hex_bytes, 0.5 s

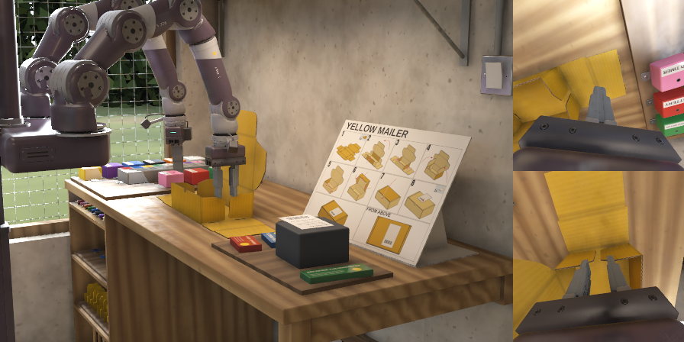R -81 387 1870, 0 100 0, -90 0 -44, 32. L -234 364 2142, 4 100 1, 5 -1 100, 0. Base. Camera 1316, 0 17 98, 100 0 0

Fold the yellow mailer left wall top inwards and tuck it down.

800800800800800800A4C8A2A8E9F97748A140AFEA800800800
